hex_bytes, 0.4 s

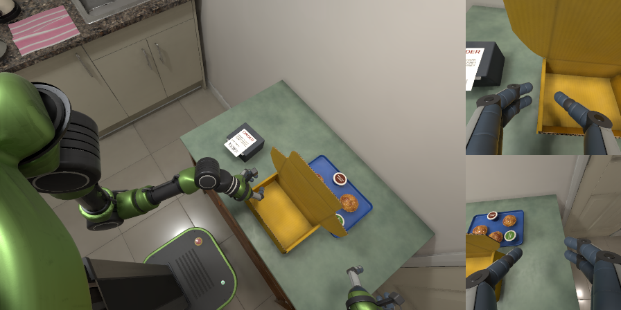R 376 741 -34, 57 72 39, 57 0 -82, 65, tips 0 -42 145, 12 40 147, -12 40 147. L 93 847 284, 55 75 37, 56 0 -83, 33, tips 0 26 145, 12 -25 147, -12 -25 147. Base. Camera 1830, 1 90 43, 100 -1 0

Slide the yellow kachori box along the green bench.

8008008008008008007BC80080080080080080080080080079B8059FE800800800DA98007B5800800848800800848800800800800
